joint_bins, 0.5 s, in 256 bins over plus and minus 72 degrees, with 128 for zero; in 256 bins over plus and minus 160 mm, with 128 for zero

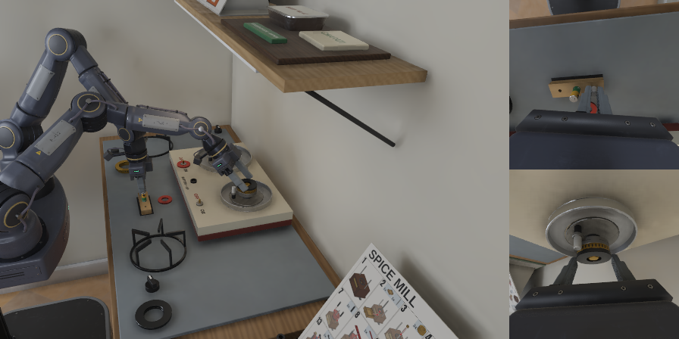R joints -46 80 -77 61 35 41 31, 724 -123 137, 58 -33 -74, 50 87 0, 64. L joints -31 40 -6 109 -24 40 35, 416 45 52, 5 -1 -100, 17 99 0, 10. Torso joints 474. Base. Camera 348 -1190 827, 31 81 -50, 94 -33 4

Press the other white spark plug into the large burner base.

128 128 128 128 128 128 128 181 128 127 128 128 128 129 128 0 128 128 128 128
